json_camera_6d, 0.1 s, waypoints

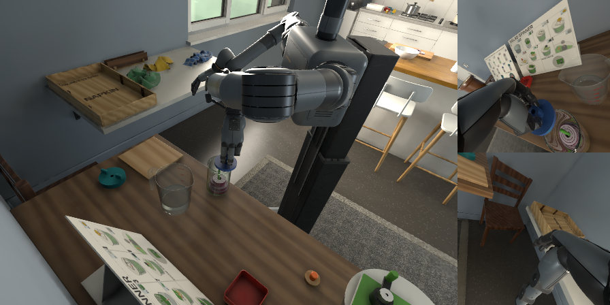R -132 -325 1377, -10 75 65, -99 -2 -12, 96, tips 17 -13 122, 29 106 123, 6 107 125, -18 107 121. L -8 13 825, -9 75 65, 0 -66 76, 17, tips 17 -30 123, 25 -64 124, 6 -63 124, -13 -42 57. Base. Camera 747, 10 -75 -65
{"right": {"position": [-0.132, -0.325, 1.377], "rotation": [0.082, 0.659, -0.747, -0.992, -0.018, -0.125], "gripper": 0.096, "thumb": [0.017, -0.013, 0.122], "index": [0.029, 0.106, 0.123], "middle": [0.006, 0.107, 0.125], "ring": [-0.018, 0.107, 0.121]}, "left": {"position": [-0.008, 0.013, 0.825], "rotation": [-0.996, -0.072, -0.058, 0.004, -0.655, 0.755], "gripper": 0.017, "thumb": [0.017, -0.030, 0.123], "index": [0.025, -0.064, 0.124], "middle": [0.006, -0.063, 0.124], "ring": [-0.013, -0.042, 0.057]}, "base": [0.000, 0.000, 0.000]}

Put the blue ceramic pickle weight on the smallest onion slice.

{"right": {"position": [-0.131, -0.325, 1.377], "rotation": [0.083, 0.659, -0.748, -0.992, -0.019, -0.126], "gripper": 0.096, "thumb": [0.017, -0.013, 0.122], "index": [0.029, 0.106, 0.124], "middle": [0.006, 0.107, 0.125], "ring": [-0.018, 0.107, 0.121]}, "left": {"position": [-0.023, 0.005, 0.848], "rotation": [-0.994, -0.108, -0.027, 0.051, -0.655, 0.754], "gripper": 0.003, "thumb": [0.019, -0.046, 0.118], "index": [0.024, -0.055, 0.122], "middle": [0.006, -0.055, 0.121], "ring": [-0.013, -0.042, 0.057]}, "base": [0.000, 0.000, 0.000]}
